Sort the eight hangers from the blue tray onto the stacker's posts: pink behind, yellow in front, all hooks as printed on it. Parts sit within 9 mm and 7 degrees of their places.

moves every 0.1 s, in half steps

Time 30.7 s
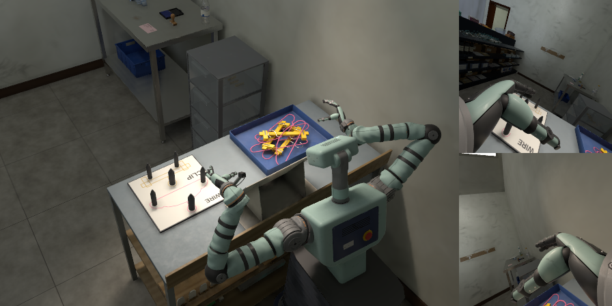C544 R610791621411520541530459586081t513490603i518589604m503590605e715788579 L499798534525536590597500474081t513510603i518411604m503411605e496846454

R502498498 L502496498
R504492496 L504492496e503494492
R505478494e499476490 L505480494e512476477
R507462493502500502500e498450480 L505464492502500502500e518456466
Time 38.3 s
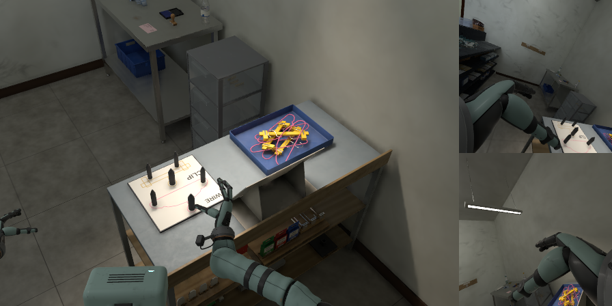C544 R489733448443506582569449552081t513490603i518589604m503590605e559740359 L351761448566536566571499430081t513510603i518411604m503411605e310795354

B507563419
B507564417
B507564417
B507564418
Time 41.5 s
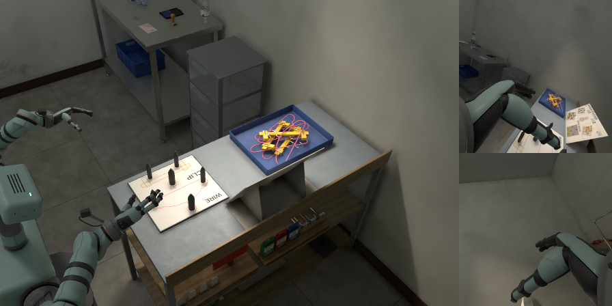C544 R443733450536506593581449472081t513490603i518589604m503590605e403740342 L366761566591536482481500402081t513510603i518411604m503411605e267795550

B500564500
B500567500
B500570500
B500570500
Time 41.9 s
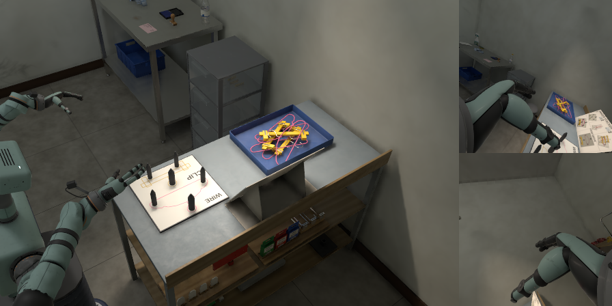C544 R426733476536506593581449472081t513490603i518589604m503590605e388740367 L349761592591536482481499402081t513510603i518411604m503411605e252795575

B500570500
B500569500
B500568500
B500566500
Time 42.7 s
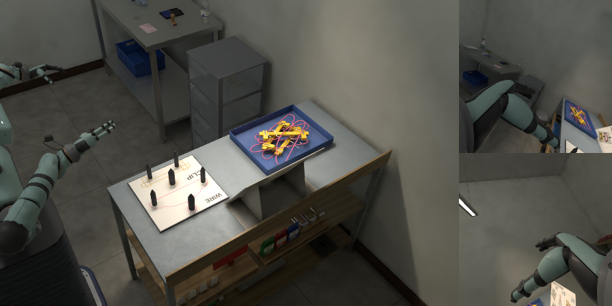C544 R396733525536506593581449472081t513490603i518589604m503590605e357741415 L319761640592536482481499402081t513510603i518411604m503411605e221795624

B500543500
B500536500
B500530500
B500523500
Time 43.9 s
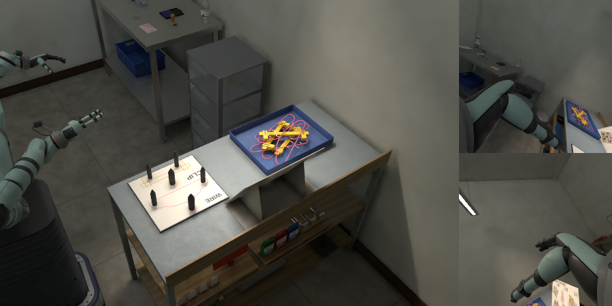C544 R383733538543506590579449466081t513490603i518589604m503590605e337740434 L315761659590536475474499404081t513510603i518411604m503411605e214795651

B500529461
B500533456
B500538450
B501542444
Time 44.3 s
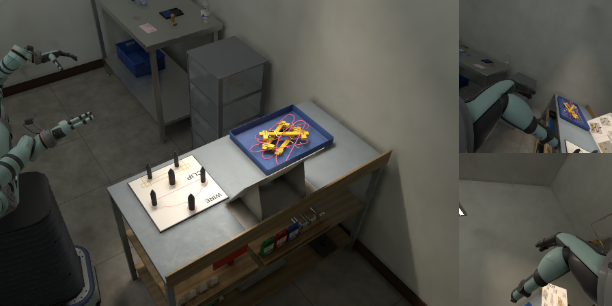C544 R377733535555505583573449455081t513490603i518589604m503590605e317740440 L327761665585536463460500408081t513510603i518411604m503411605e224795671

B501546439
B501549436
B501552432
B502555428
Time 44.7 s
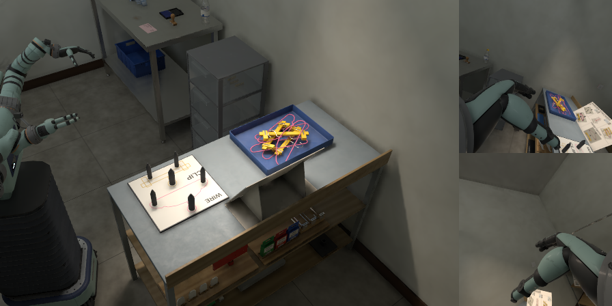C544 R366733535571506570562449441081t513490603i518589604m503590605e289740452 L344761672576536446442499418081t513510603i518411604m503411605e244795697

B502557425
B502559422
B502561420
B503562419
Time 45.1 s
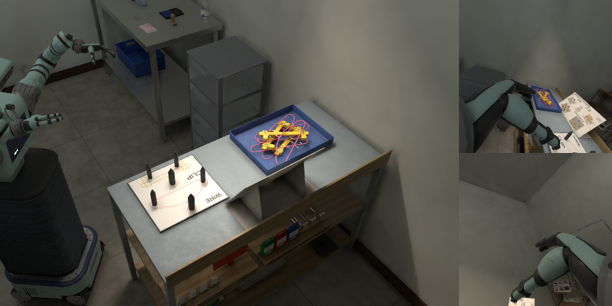C544 R354733537586506551546449427081t513490603i518589604m503590605e260740475 L365761675561536429424499435081t513510603i518411604m503411605e275795723

B503563417
B503562417
B503563417
B502562418
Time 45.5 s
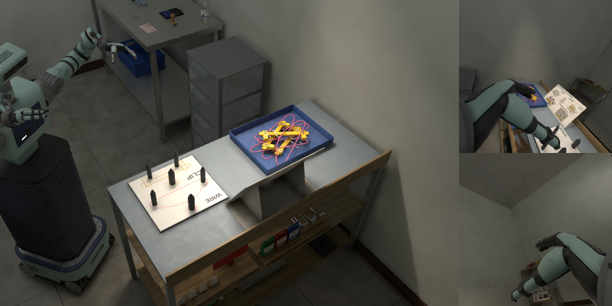C544 R343733542596506527526449418081t513490603i518589604m503590605e236740505 L389761673541536416410499456081t513510603i518411604m503411605e313795742

B502561419
B502560421
B502559423
B502556426
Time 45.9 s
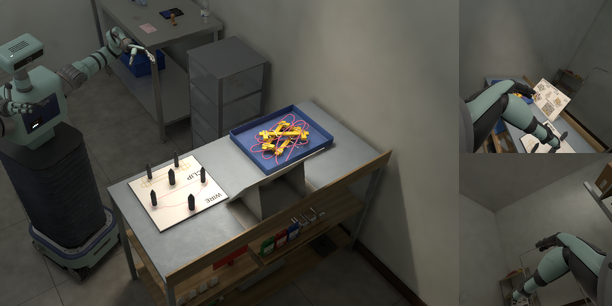C544 R333732549600506503506449414081t513490603i518589604m503590605e221740540 L410761665519536409402499479081t513510603i518411604m503411605e353795750

B502554429
B502551433
B501548437
B501544441
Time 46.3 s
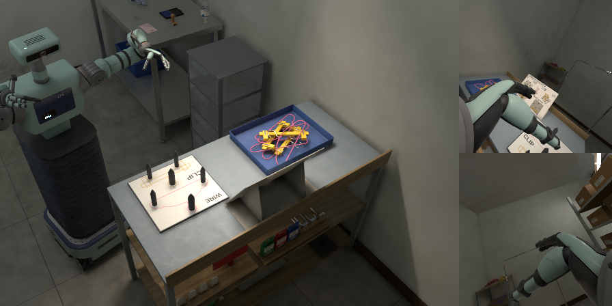C544 R327733556598506483488449415081t513490603i518589604m503590605e215741571 L426761654500536407400499500081t513510603i518411604m503411605e389795750

B501541446
B500537452
B500532457
B500528463
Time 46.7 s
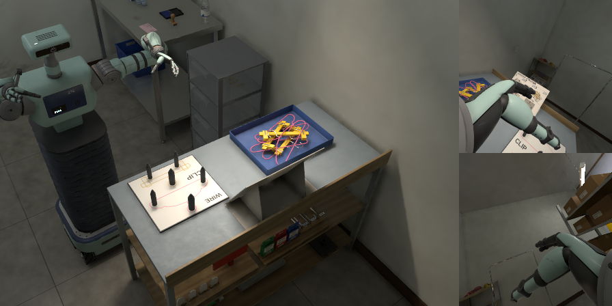C544 R324732562595506469476449417081t513490603i518589604m503590605e214741595 L435761645487536408401499514081t513510603i518411604m503411605e414795744

B500524469
B500518476
B500513483
B500509489
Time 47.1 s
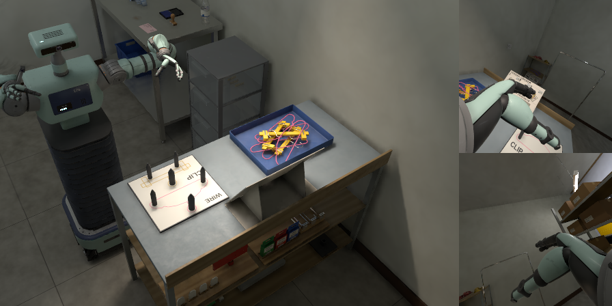C544 R322733565593506462470449419081t513490603i518589604m503590605e216741606 L439761640480536409402499521081t513510603i518411604m503411605e426795740

B500504495
B498504496
B496511491
B493520483
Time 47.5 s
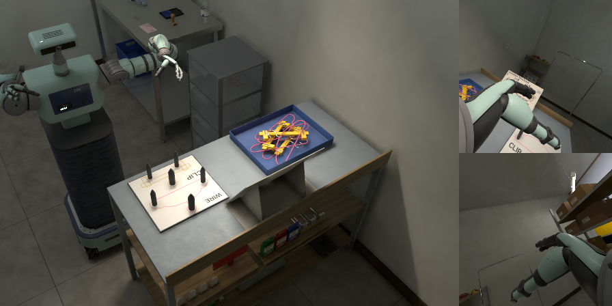C544 R320733566592505460468450420081t513490603i518589604m503590605e217740611 L439760638478537409403500523081t513510603i518411604m503411605e430795740

B491529476
B488538471
B486545465
B484551459
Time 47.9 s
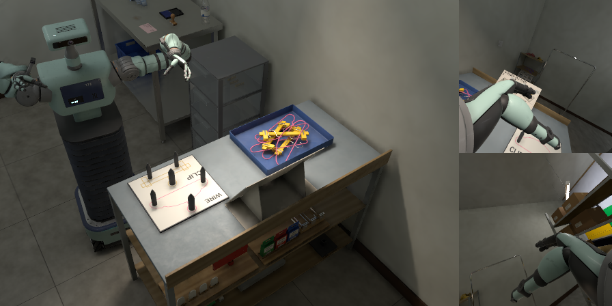C544 R324733581587506451461449424081t513490603i518589604m503590605e223740632 L449761641469536412405499533081t513510603i518411604m503411605e446796741

B483556455
B482560452
B481563450
B481565448
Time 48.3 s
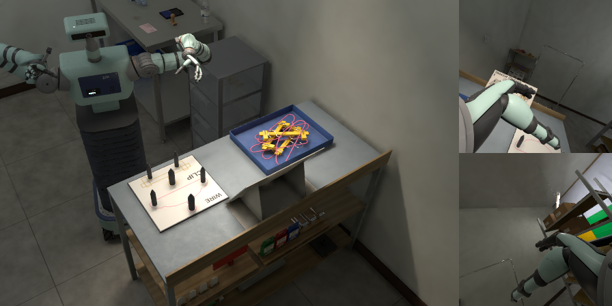C544 R328733599579506439450449430081t513490603i518589604m503590605e236740664 L461761640457536417411500546081t513510603i518411604m503411605e473795740

B481565448
B481564449
B482562451
B483558454
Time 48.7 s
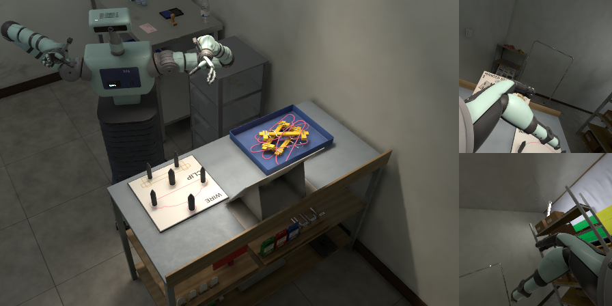C544 R338732618569506427440449439081t513490603i518589604m503590605e256740697 L476761638444536425420499560081t513510603i518411604m503411605e502795734

B484552458
B486546463
B488540468
B490532474
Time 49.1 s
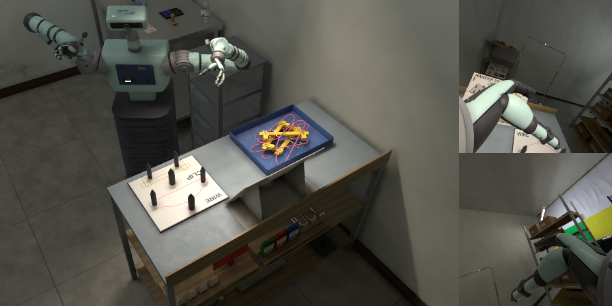C544 R346732630560506420433449446081t513490603i518589604m503590605e274741718 L484761635436536432427499568081t513510603i518411604m503411605e523795727

B492523481
B495515489
hold
hold
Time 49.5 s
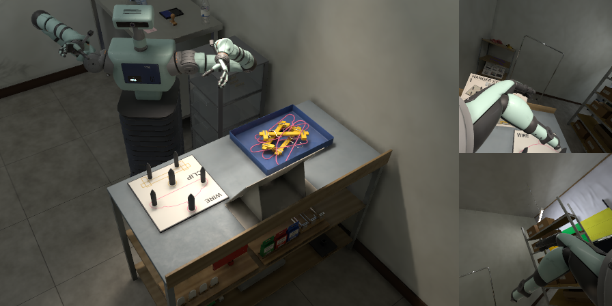C544 R348732633558506419432449448081t513490603i518589604m503590605e280741725 L487761634434536434429499570081t513510603i518411604m503411605e530795724

hold
hold
hold
hold
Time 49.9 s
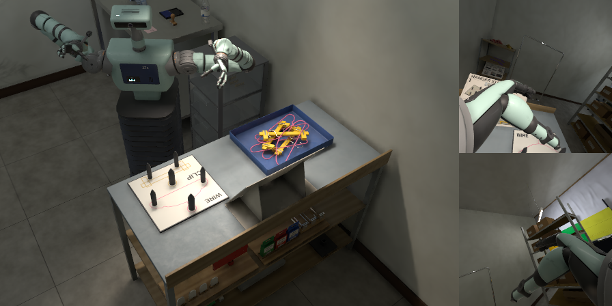C544 R347733633558506419432449448081t513490603i518589604m503590605e281740725 L486761633435536434429499570081t513510603i518411604m503411605e530795724

hold
hold
hold
B500501499
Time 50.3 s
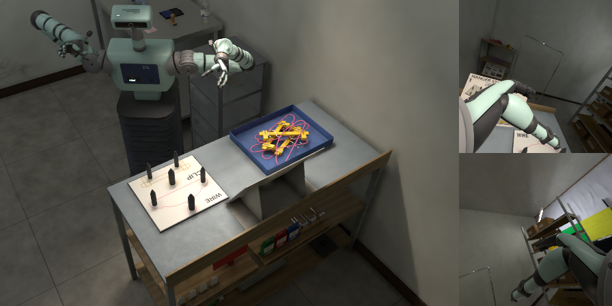C544 R347733633558506419432449448081t513490603i518589604m503590605e281740725 L486761633435536434429499570081t513510603i518411604m503411605e530795724

B498509494
B496524485
B494538475
B493547470
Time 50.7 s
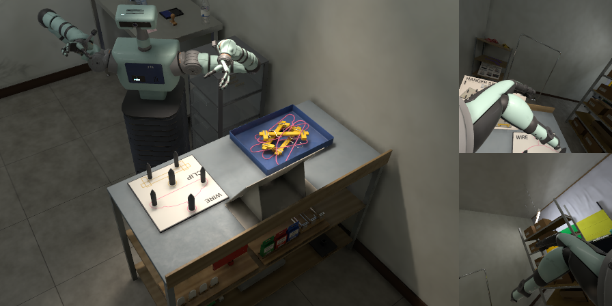C544 R352733637553505416429449452081t513490603i518589604m503590605e291740732 L491760630431536437433500574081t513510603i518411604m503411605e539796720

B492548469
B493541473
B495529481
hold
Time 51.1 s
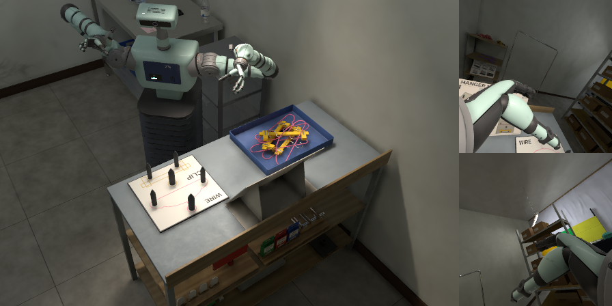C544 R366732643547506412426448457081t513490603i518589604m503590605e308741742 L504762626426535442438499578081t513510603i518411604m503411605e555795710

hold
hold
hold
hold
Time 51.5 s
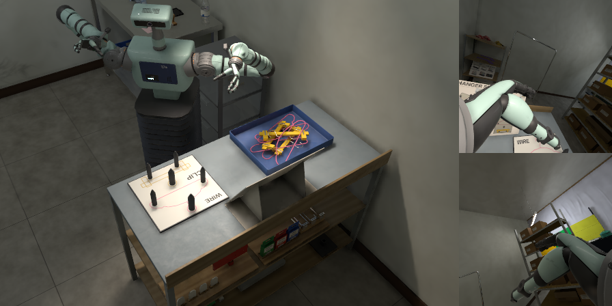C544 R361733642547505412425449457081t513490603i518589604m503590605e308741742 L499761625427536442438500578081t513510603i518411604m503411605e555795710

hold
hold
hold
hold
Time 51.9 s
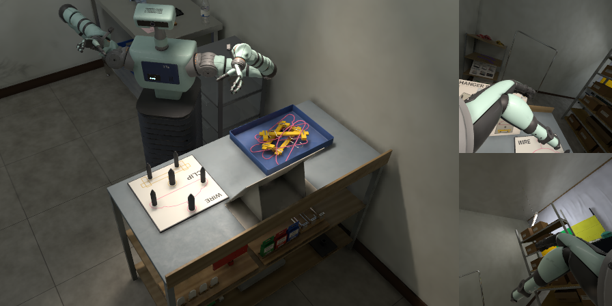C544 R364733642547506412426449457081t513490603i518589604m503590605e309740742 L501761625427536442438499578081t513510603i518411604m503411605e555795710

hold
hold
Li499500500m500506500
Li498500500m500528495
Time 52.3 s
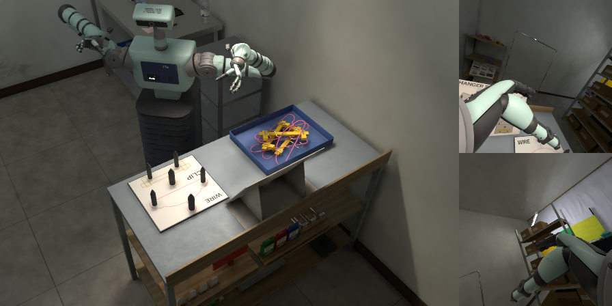C544 R363733642547506412426449457081t513490603i518589604m503590605e309740742 L501761625427536442438499578081t513510603i517411604m503415605e555795710

Li496500500m501547477
Li496500500m502543464
Lm503524467
hold
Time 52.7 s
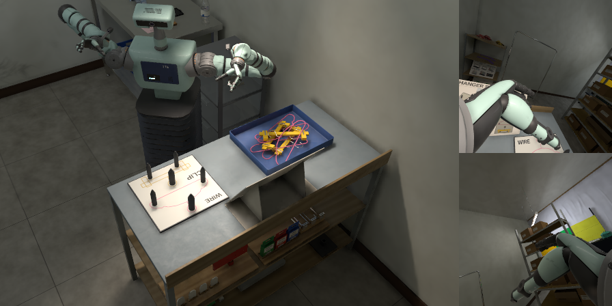C544 R363733642547506412426449457081t513490603i518589604m503590605e309740742 L501761625427536442438499578061t513510603i513412604m505463569e555795710

Lm500502492
Lm500500495
L500498500t500498501i500503501
L503506486496500496500t500492501i500508499
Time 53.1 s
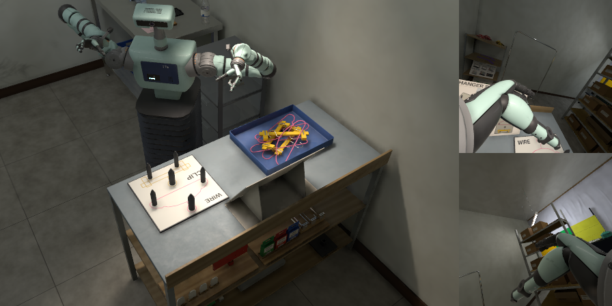C544 R363733642547506412426449457081t513490603i518589604m503590605e309740742 L501761625427536442438500578059t513510604i513414605m505463563e555795710

L505514466493500491500t500490498i500512493
L505526446487502485500t500488494i500512489
L505540430484504478500i500510488
L506554418479504470500i500510492
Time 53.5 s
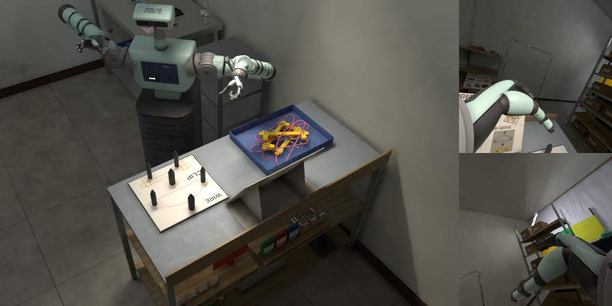C544 R363733642547506412426449457081t513490603i518589604m503590605e309740742 L502769611431540440441516579031t516491604i513431593m505463563e555796707

L507566410474506463500t497502492i501510497
L505572416470512459500i501509499
L502574426468516455500t498501488i501510500
L498572438467518452500t499494492i500505500
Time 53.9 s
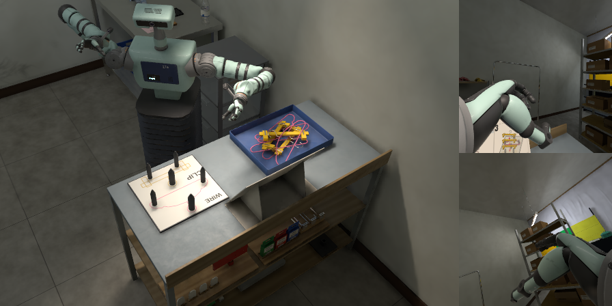C544 R363733642547506412426449457081t513490603i518589604m503590605e309740742 L503786592439547437460550577027t513492594i514443592m505463563e554800701

L498570445467524450500t500490495i500505500
L497568455467530450500t501490497
L499564466469532453500t501490499i500502500
L506562479473536451500t501493500
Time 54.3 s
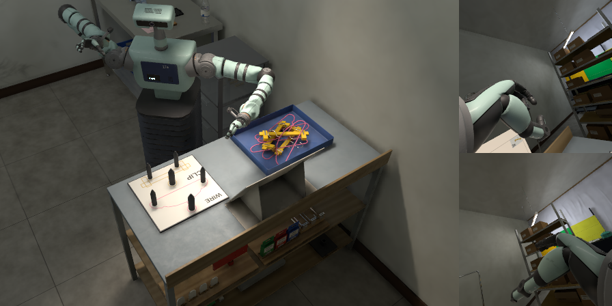C544 R363733642547506412426449457081t513490603i518589604m503590605e309740742 L503802583443554438500576565013t514480591i515446592m505463563e552796694

L515558489477540451500t500497499i501506498m500500499e490446461
L528558503483542450500t500501500i500501500m500500499e490474463
L537560514491544451500t501498500i500499500m500501500
L548558523499544452500t501498500i500499500m500500501
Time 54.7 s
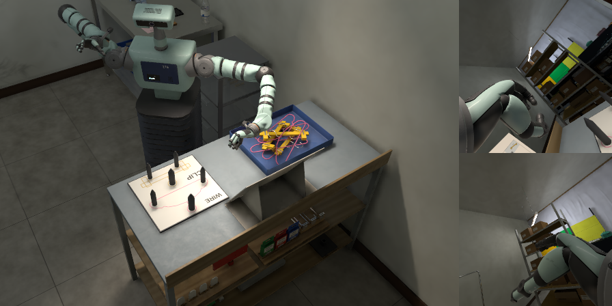C544 R363733642547506412426449457081t513490603i518589604m503590605e309740742 L510816584446567449548574548010t514478591i515447591m505464562e550789687

L559556532505542450500t501491497i502508496m500500498
L572550544511540451500t500499500i500499500m500499500
L581544555515536453500t500500501
L586538563518534458500m500500501
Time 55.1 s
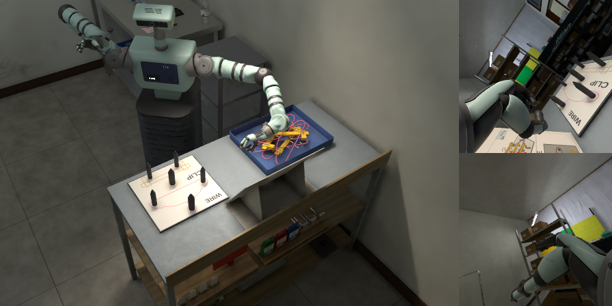C544 R363733642547506412426449457081t513490603i518589604m503590605e309740742 L527829594462587469582547533007t515475590i515447591m505463562e548788682

L589534571520534460500
L588534579520534460500
L586532587522534462500
L581532593522538466500
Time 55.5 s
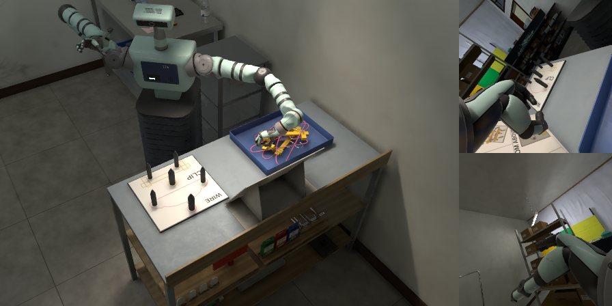C544 R363733642547506412426449457081t513490603i518589604m503590605e309740742 L548837612484598490597518514008t515475591i515446591m505463562e547787681

L576532598521542470500
L570534604523546476500
L567536607522550480500
L563534613524554486500
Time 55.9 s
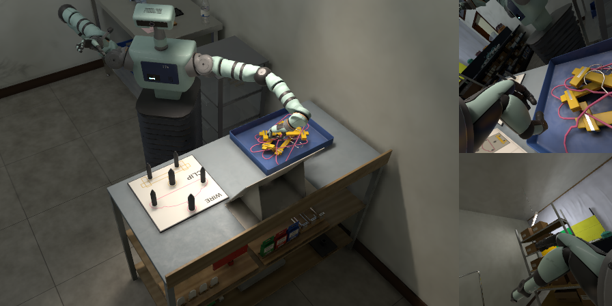C544 R363733642547506412426449457081t513490603i518589604m503590605e308740742 L566846636500600508598501481008t515475591i515446591m505463562e547787682

L557532614525556492500
L546524603522552500500
L535516588519544506500
L525510569516532506500
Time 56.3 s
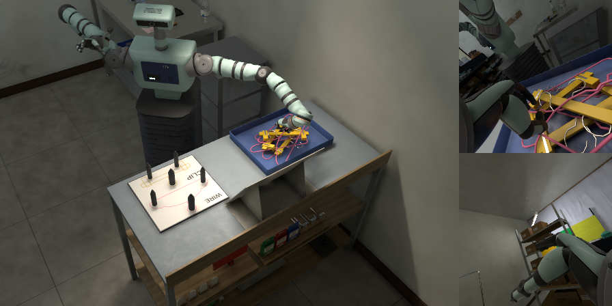C544 R363733642547506412426449457081t513490603i518589604m503590605e308740742 L576851657505597522586507449008t515475591i515446591m505463562e548787684

L515504550512524505500
L505500527
L499498508502504500500
L498498504
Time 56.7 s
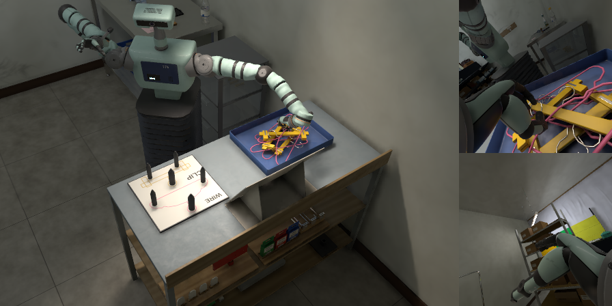C544 R363733642547506412426449457081t513490603i518589604m503590605e308740742 L578852661505597526581511443008t515475591i515446591m505463562e549787685

hold
L498498502
L497508506502500502500
L493522509
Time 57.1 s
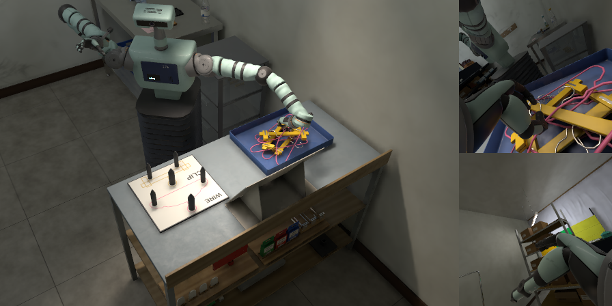C544 R363733642547506412426449457081t513490603i518589604m503590605e309740742 L578854662504596527581512443008t515475591i515446591m505463562e549787684

L489536511504498504500
L489546513506496505500
L491546511504498502500
L493536509502500502500
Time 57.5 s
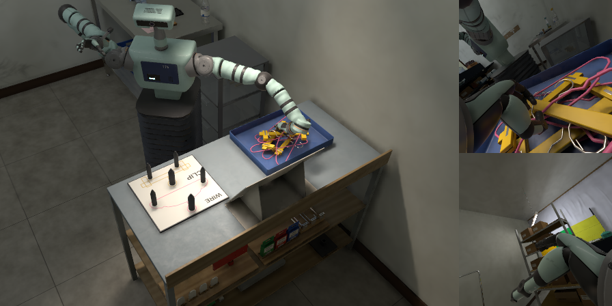C544 R363733642547506412426449457081t513490603i518589604m503590605e309740742 L576864664501595530582516445008t515475591i515446591m505463562e548794683

L497524508
L497514506
hold
L498498502
hold
